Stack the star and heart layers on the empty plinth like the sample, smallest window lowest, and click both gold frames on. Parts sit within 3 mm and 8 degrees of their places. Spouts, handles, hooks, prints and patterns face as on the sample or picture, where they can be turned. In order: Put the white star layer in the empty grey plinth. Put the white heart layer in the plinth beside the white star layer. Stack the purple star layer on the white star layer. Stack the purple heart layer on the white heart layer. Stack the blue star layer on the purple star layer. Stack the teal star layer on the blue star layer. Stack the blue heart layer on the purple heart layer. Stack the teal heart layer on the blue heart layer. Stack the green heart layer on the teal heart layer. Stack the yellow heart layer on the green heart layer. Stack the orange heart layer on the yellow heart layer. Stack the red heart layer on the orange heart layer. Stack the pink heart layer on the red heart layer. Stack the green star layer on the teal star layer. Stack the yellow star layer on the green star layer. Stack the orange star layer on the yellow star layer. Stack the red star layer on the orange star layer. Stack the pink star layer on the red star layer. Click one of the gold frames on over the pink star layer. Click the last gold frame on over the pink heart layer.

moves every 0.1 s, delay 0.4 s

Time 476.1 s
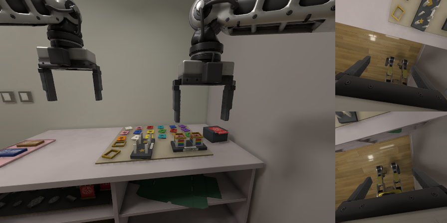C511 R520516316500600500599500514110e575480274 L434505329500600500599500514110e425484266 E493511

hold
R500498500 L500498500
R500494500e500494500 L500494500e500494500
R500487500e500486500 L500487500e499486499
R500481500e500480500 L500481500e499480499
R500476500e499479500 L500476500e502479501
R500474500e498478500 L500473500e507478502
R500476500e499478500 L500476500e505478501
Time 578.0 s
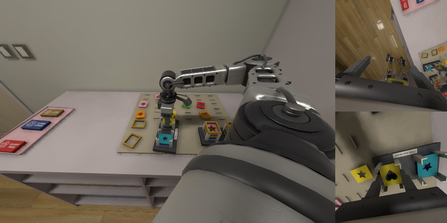C540 R500598350500600500487500401050e570531340 L382494260500600500563500577110e419473208 E450540

hold
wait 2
R500484500
R503470502500502500500
R517468508500513500500
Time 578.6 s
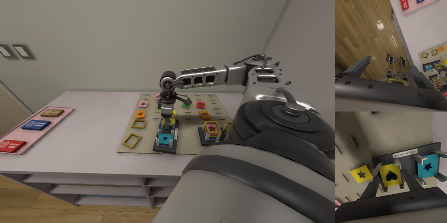C540 R500598350500600500487500401065e570531340 L382494260500600500563500577110e419473208 E450540

R532476514500525500500
R544488519500532500500
R549499521500534500500e531507474 Le500501500
R551508522499534500500
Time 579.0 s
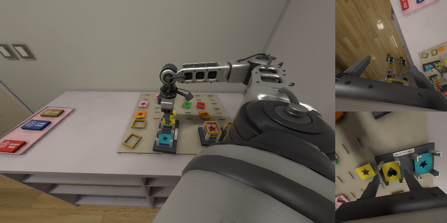C540 R501590351500600500484500401065e571530339 L382494260500600500563500577110e419473208 E450540

R550512522500533500500
R550515521500533499500
R549516521500533499500
R548518521500533499500e512506483
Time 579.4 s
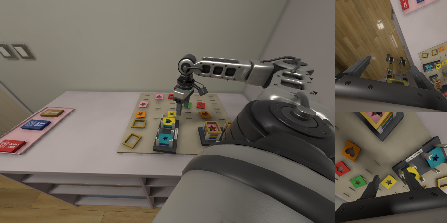C540 R519586359499600500441500419065e584531330 L382494260500600500563500577110e419473208 E450540

R546519520500531499500e510505486
R534520515500523500500
R522519509500514500500
R509512505
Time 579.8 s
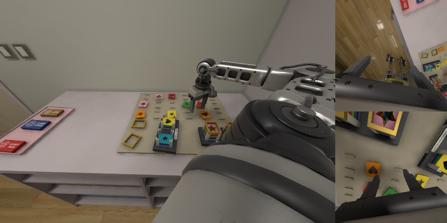C540 R540592368500600500410500457065e593533320 L382494260500600500563500577110e419473208 E450540

R502505501
R499501500
hold
hold
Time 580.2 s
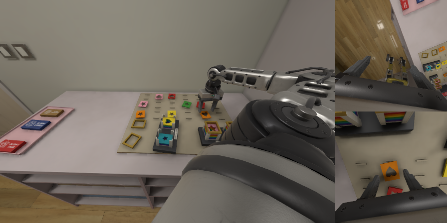C540 R553600374500600499401500486065e595534317 L382494260500600500563500577110e419473208 E450540

R500506500501500500500
R499512500
R499514501
R499512501
R500508500
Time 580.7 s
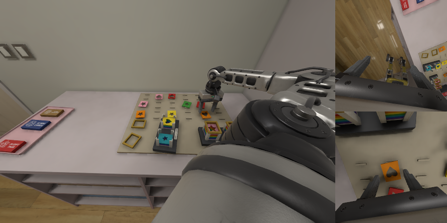C540 R553601374500600499401500486065e595534317 L382494260500600500563500577110e419473208 E450540

hold
hold
R500499500500499500482
hold
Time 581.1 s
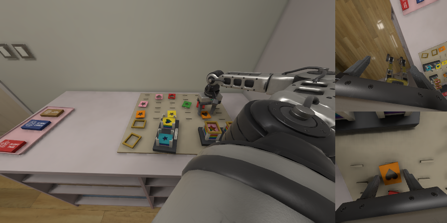C540 R553606374500600500401500486065e594533318 L382494260500600500563500577110e419473208 E450540

R500500500500500500500
hold
R500500500500500500496
hold
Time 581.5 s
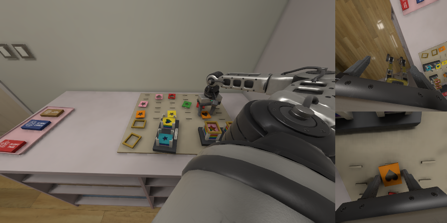C540 R553607374500600500401500485050e594533318 L382494260500600500563500577110e419473208 E450540

hold
R495488498500496500500
R488476495500490500500
R475472489500481500500e499502501
R464474484500473500500e496501506
R458476482500469500500e491500512
R457478481499469500500
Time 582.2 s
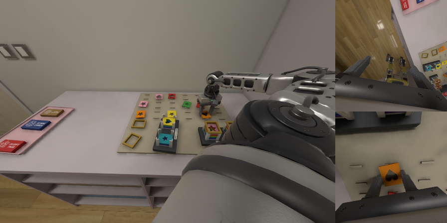C540 R552605374500600500401500483050e594533317 L382494260500600500563500577110e419473208 E450540

R456478481500469500500
R456480481500469500500
R455485480500470500500
R454492479499470500500
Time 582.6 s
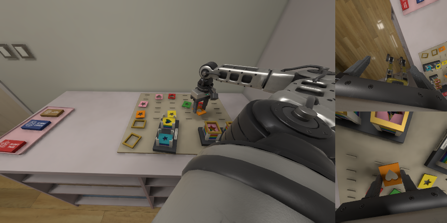C540 R539594368500600501414500450050e593533320 L382494260500600500563500577110e419473208 E450540

R453497479499469501500
R455501480499471501500
R465508485500479500500
R478514490500487500500
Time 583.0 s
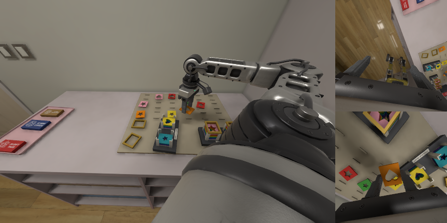C540 R520585359500600501445501417050e586531328 L382494260500600500563500577110e419473208 E450540

R490513495
R498509499
hold
R500501500500500500500
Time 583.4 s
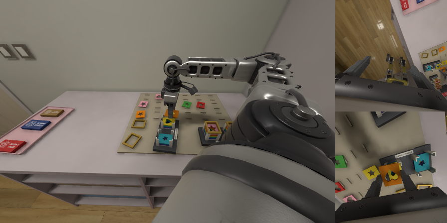C540 R502586351500600500482500402050e573529338 L382494260500600500563500577110e419473208 E450540

hold
R500500500
hold
hold
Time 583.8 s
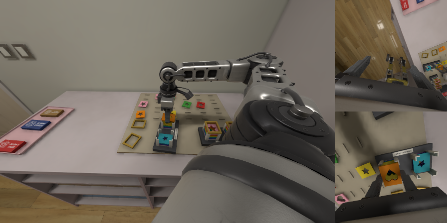C540 R500590350500600500486500401050e571530339 L382494260500600500563500577110e419473208 E450540

R500502500
R500504500
R500506500
R500507500
R500510500
R500512500
R500510500
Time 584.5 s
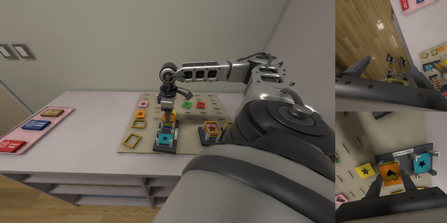C540 R500591350500600500487500401050e571530339 L382494260500600500563500577110e419473208 E450540

R500506500
hold
hold
hold
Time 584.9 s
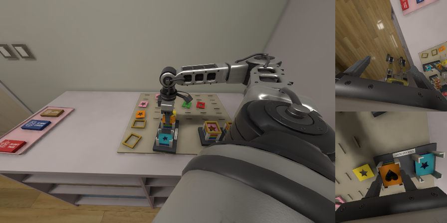C540 R500595350500600500487500401050e571530339 L382494260500600500563500577110e419473208 E450540

R500501500500500500515
hold
hold
hold
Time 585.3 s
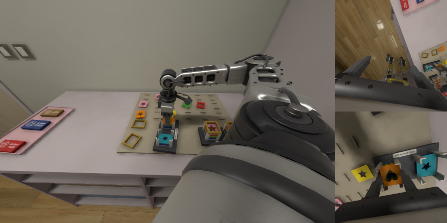C540 R500596350500600500487500401050e570531339 L382494260500600500563500577110e419473208 E450540

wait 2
R500484501
R500470505500497500500
R502470520500485498500
R505480537500472495500
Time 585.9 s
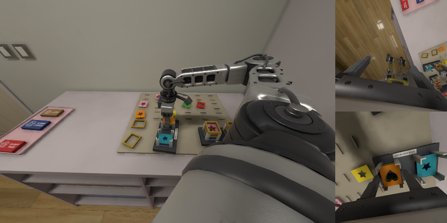C540 R500597350500600500487500401065e570531339 L382494260500600500563500577110e419473208 E450540

R506492550500466494500e484494508 Le500500501
R506501555501465494500
R506507556502465495500
R507511556503465495500
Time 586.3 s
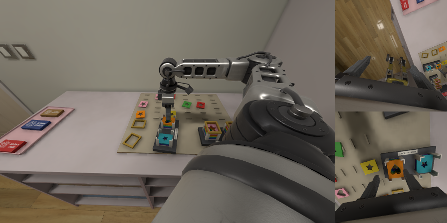C540 R500586356501600500501500400065e570530340 L382494260500600500563500577110e419473208 E450540

R507512557504464495500
R506513557505464495500
R505513557505465496500
R505513557506465497500
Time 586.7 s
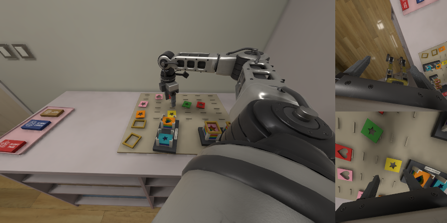C540 R503587379508600504550499413065e563528343 L382494260500600500563500577110e419473208 E450540

R504513557506464498500
R504514554506466498500
R503516541505475499500
R501518526504485500500
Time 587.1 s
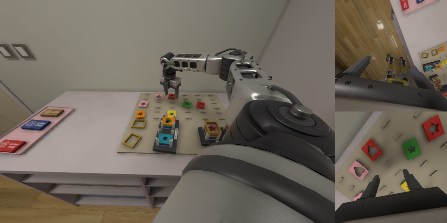C540 R505592403509598515586500449065e554529346 L382494260500600500563500577110e419473208 E450540

R500513512
R500506504501498500500
R500501501
hold
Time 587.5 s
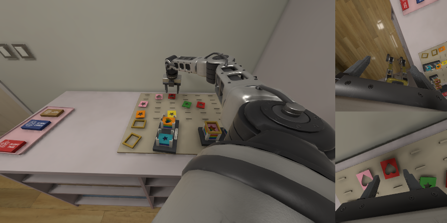C540 R506598422503597524599500488065e544532348 L382494260500600500563500577110e419473208 E450540

hold
R500506500
R500512501
R499515501
R499513501
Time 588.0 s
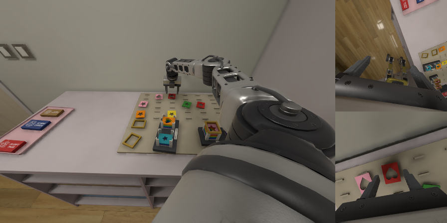C540 R506600424502597525600500492065e541534349 L382494260500600500563500577110e419473208 E450540

R500507500
R500502500501500500500
hold
R500500500500500500482
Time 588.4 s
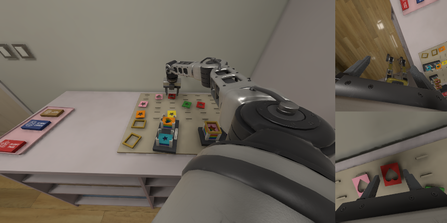C540 R506604424502597525600500492065e539536349 L382494260500600500563500577110e419473208 E450540

hold
R500500500
hold
R500500500500500500496
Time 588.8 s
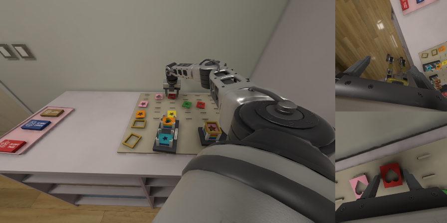C540 R506606424502596526600500492065e539537349 L382494260500600500563500577110e419473208 E450540

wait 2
R500488494500505500500
R499477485500511500500
R498474470500521500500e526480498
R497479456500529500500
R497483450500533499500
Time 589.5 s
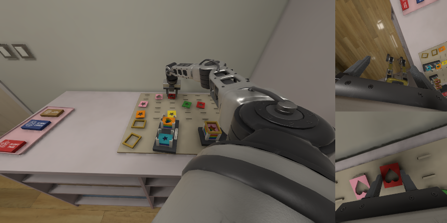C540 R506606424502597526600500491050e539537349 L382494260500600500563500577110e419473208 E450540

R497484449499533500500
R496484448499533500500
R496484447499534500500
R496484447499534500500
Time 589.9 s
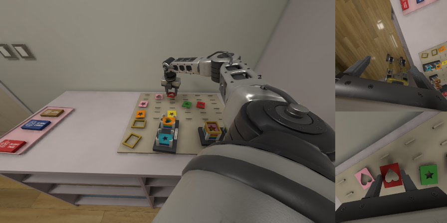C540 R505597413509596525593501464050e549530348 L382494260500600500563500577110e419473208 E450540

R495484447499534500500
R495487446499534500500
R495491446499533500500
R494495446499533500500
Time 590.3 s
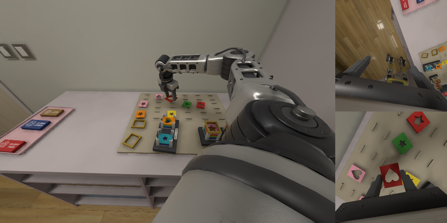C540 R504590391519596518566501425050e555528346 L382494260500600500563500577110e419473208 E450540

R494500447499532500500e498498500
R495508459499524500500
R496514473499515500500
R498514487499507500500
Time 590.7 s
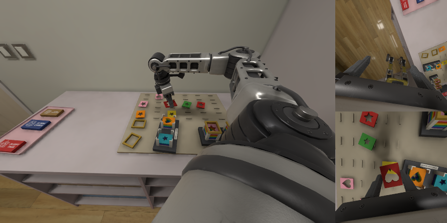C540 R502584368525597507523501403050e558527345 L382494260500600500563500577110e419473208 E450540

R499509496
hold
R500502500
hold
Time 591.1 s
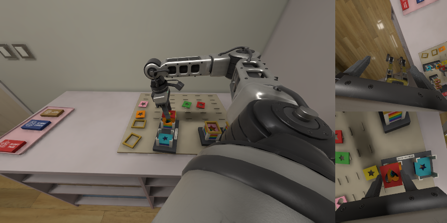C540 R500587351526597497488501401050e558527345 L382494260500600500563500577110e419473208 E450540

R500500500
hold
hold
R500502500
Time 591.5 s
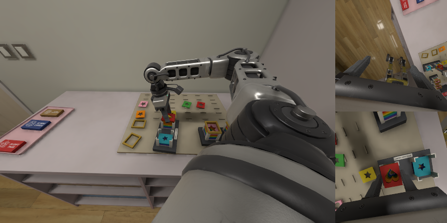C540 R500589350526597497486500401050e557528345 L382494260500600500563500577110e419473208 E450540

R500505500
R500506500
R500506500
R500507500
R500508500
R500507500
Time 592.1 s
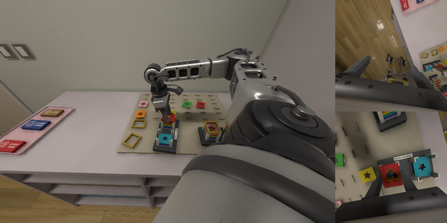C540 R500590350526597497487500401050e557528345 L382494260500600500563500577110e419473208 E450540

R500505500
hold
hold
R500500500500500500515
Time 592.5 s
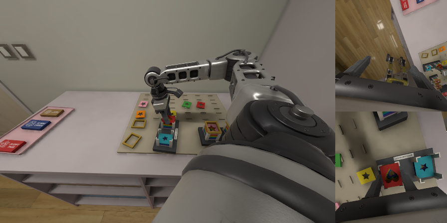C540 R500593350526597497487500401050e557529345 L382494260500600500563500577110e419473208 E450540

hold
hold
hold
hold
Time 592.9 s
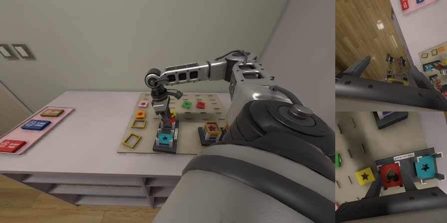C540 R500594350526597497487500401050e557529345 L382494260500600500563500577110e419473208 E450540

hold
R499486502500498500500
R499473507500494499500
R496473523500482499500
R492483540500470498500
R490494551500464498500
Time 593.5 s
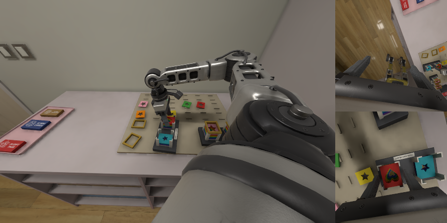C540 R500594350526597497487500401065e557529345 L382494260500600500563500577110e419473208 E450540

R489502555500463498500e484496504
R489507555501463498500e483496504
R488510555502463498500
R487512555502463498500
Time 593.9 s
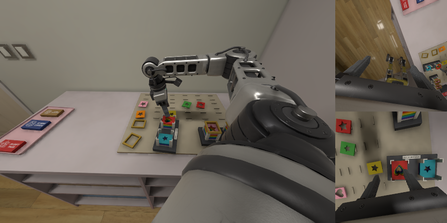C540 R498585359527596503511500401065e554527346 L382494260500600500563500577110e419473208 E450540

R487513555502462499500
R487513555502462499500
R487513554503462499500
R486514553503463500500
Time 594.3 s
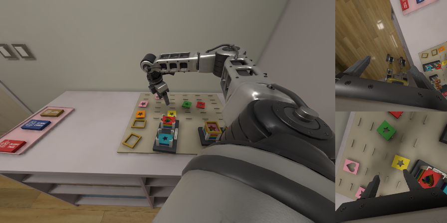C540 R493587382524595518560500420065e547526348 L382494260500600500563500577110e419473208 E450540

R487514550503465500500
R490516538502474500500
R493518524502485501500
R496513512501493501500
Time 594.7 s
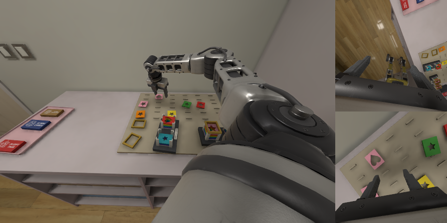C540 R487592405513594530593499463065e540528349 L382494260500600500563500577110e419473208 E450540

R499506504
hold
hold
hold
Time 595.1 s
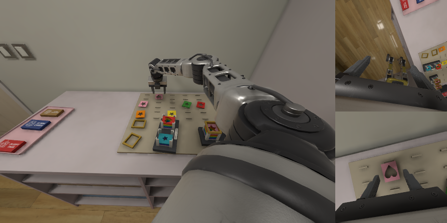C540 R483598421500594535600500500065e531533349 L382494260500600500563500577110e419473208 E450540

R500506500
R500511500
R499514500
R499513500
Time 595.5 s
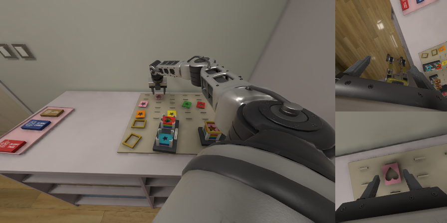C540 R483600422499594535600500503065e530534349 L382494260500600500563500577110e419473208 E450540

R499508500
hold
hold
R500500500501500500482
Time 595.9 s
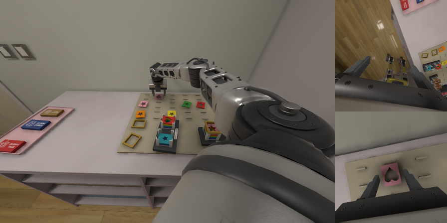C540 R483604422499593535600500502065e529536349 L382494260500600500563500577110e419473208 E450540

hold
hold
hold
R500500500500500500497
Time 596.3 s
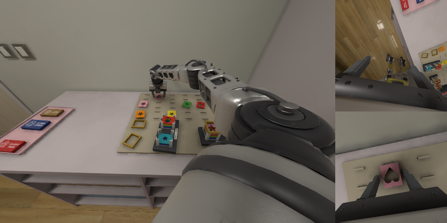C540 R483606422499593536600500503065e528537349 L382494260500600500563500577110e419473208 E450540

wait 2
R502488494500506500500
R504477486500512500500
R508474472500522500500
R511479459500531500500
R512482452500535500500
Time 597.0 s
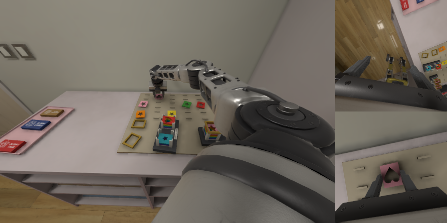C540 R483606422499593536600500503050e528537349 L382494260500600500563500577110e419473208 E450540

R513483450499535500500e514486499
R513483450499536500500e511489499
R512483449499536499500
R512484448499536499500
